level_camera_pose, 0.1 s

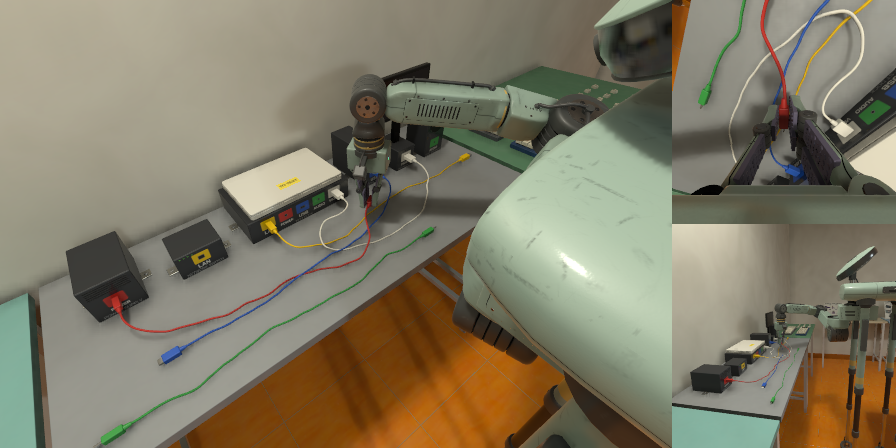R 51 503 642, 2 100 5, -94 0 33, 12. Base. Camera 591, -4 67 74, 100 6 0
R513626411502600505406500533012 B500500500

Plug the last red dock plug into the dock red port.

R504626412501600505401500516000
